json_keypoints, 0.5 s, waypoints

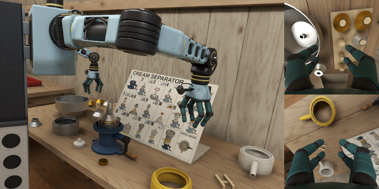R 451 -415 231, 0 1 -100, 0 100 1, 37, tips 19 -26 132, 19 27 131, -19 26 131, -19 -25 131. L 345 428 148, -1 -1 -100, 95 31 -1, 67, tips 19 42 131, 19 -41 131, -19 -41 131, -19 41 131. Base. Camera -76 -939 473, 49 84 -22, 87 -49 9
{"right": {"points": [450.9, -415.2, 350.6, 451.1, -442.9, 230.4, 450.9, -386.1, 230.7], "thumb": [18.9, -26.3, 131.6], "index": [18.6, 26.7, 131.3], "middle": [-18.6, 25.7, 130.8], "ring": [-18.6, -25.4, 131.0]}, "left": {"points": [346.4, 429.6, 268.3, 386.7, 441.3, 147.7, 304.1, 414.5, 148.8], "thumb": [19.1, 41.6, 130.7], "index": [18.6, -41.5, 130.6], "middle": [-18.6, -41.3, 131.3], "ring": [-18.6, 41.3, 131.1]}, "base": [0.0, 0.0, 0.000]}

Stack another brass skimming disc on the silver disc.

{"right": {"points": [451.2, -414.8, 350.7, 451.3, -442.5, 230.5, 451.1, -385.7, 230.8], "thumb": [18.9, -26.2, 131.6], "index": [18.6, 26.4, 131.3], "middle": [-18.6, 25.5, 130.8], "ring": [-18.6, -25.7, 131.1]}, "left": {"points": [358.5, 514.1, 207.5, 398.2, 531.2, 87.4, 318.1, 497.1, 87.6], "thumb": [19.0, 41.9, 130.7], "middle": [-18.6, -41.0, 131.3], "ring": [-18.6, 41.6, 131.1]}, "base": [0.1, 0.0, 0.000]}
